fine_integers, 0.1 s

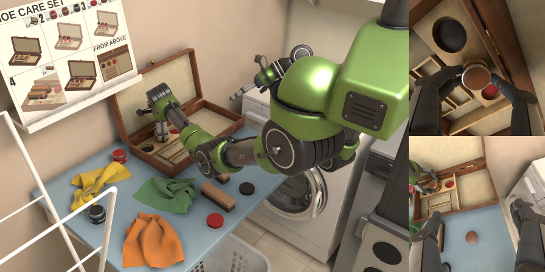R 528 -241 1102, 64 0 -77, -14 -98 -11, 126, tips 0 -75 146, 12 74 147, -12 74 147. L 764 -16 933, 8 -6 -99, 79 -61 10, 44, tips 0 30 145, 12 -31 146, -12 -30 147. Base. Camera -179 808 1815, 53 -61 -59, -75 -66 -1
52799,-24066,110195,-28850,2567,-10479,12610,0,-7488,14557,1152,7365,14673,-1152,7365,14673,76421,-1620,93295,27374,13448,699,4388,0,3027,14472,1151,-3149,14633,-1152,-2993,14651,0,0,0

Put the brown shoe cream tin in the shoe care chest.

52804,-24075,110191,-28845,2570,-10469,12610,0,-7483,14560,1152,7360,14675,-1151,7360,14675,76364,-1567,92792,27377,13443,703,2931,0,1474,14078,1151,-1795,14332,-1152,-1741,14357,-1,1,2
